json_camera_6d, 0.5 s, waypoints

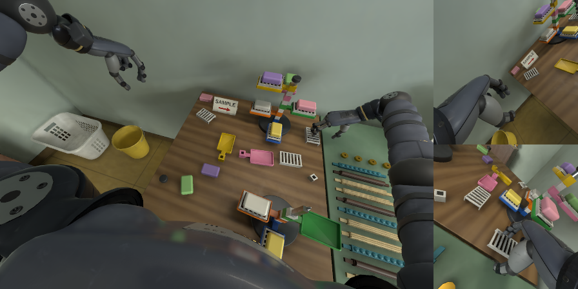R 484 -45 651, 0 54 84, -96 -23 15, 68, tips 15 5 124, 23 88 126, 7 88 125, -10 41 66, -22 40 59. L -263 -200 458, 0 54 84, -54 71 -45, 37, tips 15 -21 124, 24 -73 126, 6 -73 126, -10 -40 66, -22 -39 59. Base. Head 18 57. Camera 1377, 0 -54 -84
{"right": {"position": [0.484, -0.045, 0.651], "rotation": [-0.270, 0.811, -0.519, -0.963, -0.227, 0.147], "gripper": 0.068, "thumb": [0.015, 0.005, 0.124], "index": [0.023, 0.088, 0.126], "middle": [0.007, 0.088, 0.125], "ring": [-0.010, 0.041, 0.066], "little": [-0.022, 0.040, 0.059]}, "left": {"position": [-0.263, -0.200, 0.458], "rotation": [0.839, 0.460, -0.292, -0.545, 0.706, -0.453], "gripper": 0.037, "thumb": [0.015, -0.021, 0.124], "index": [0.024, -0.073, 0.126], "middle": [0.006, -0.073, 0.126], "ring": [-0.010, -0.040, 0.066], "little": [-0.022, -0.039, 0.059]}, "base": [0.000, 0.000, 0.000], "head": [0.314, 1.001]}

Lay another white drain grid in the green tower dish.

{"right": {"position": [0.456, -0.037, 0.677], "rotation": [-0.271, 0.811, -0.519, -0.963, -0.228, 0.147], "gripper": 0.068, "thumb": [0.015, 0.006, 0.124], "index": [0.024, 0.088, 0.125], "middle": [0.007, 0.088, 0.125], "ring": [-0.010, 0.041, 0.065], "little": [-0.021, 0.039, 0.059]}, "left": {"position": [-0.263, -0.200, 0.458], "rotation": [0.839, 0.460, -0.291, -0.545, 0.706, -0.453], "gripper": 0.037, "thumb": [0.015, -0.021, 0.124], "index": [0.024, -0.073, 0.126], "middle": [0.006, -0.073, 0.126], "ring": [-0.010, -0.040, 0.066], "little": [-0.021, -0.039, 0.059]}, "base": [0.000, 0.000, 0.000], "head": [0.314, 1.001]}
